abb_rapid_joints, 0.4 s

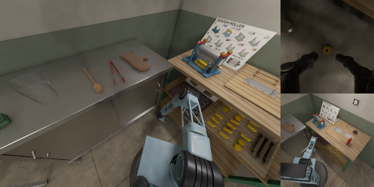R joints 4 96 18 89 44 -28 53, 641 110 59, 25 -7 -97, -24 -97 1, 44, tips 0 -35 176, 30 124 157, 0 32 178, -30 125 156. Torso joints 223. Base. Head 17 52. Camera 23 243 1369, 59 17 -79, 29 -96 1
MoveAbsJ [3.6,96.0,18.1,88.6,44.1,-28.0,52.8], vmax, fine, tool0;
g_MoveTo 44.1;
Set_thumb [0.0,-35.1,175.7];
Set_index [30.3,124.3,157.2];
Set_middle [0.0,32.4,177.8];
Set_ring [-30.3,125.0,156.3];
Set_torso [223.4];
Set_base [0.0,0.0,0.0];
Set_head [16.6,51.6];

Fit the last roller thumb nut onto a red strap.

MoveAbsJ [3.2,96.9,17.7,86.8,44.7,-27.2,52.2], vmax, fine, tool0;
g_MoveTo 44.8;
Set_thumb [0.0,-35.8,176.0];
Set_middle [0.0,33.6,178.0];
Set_ring [-30.3,124.6,155.9];
Set_head [16.5,51.6];
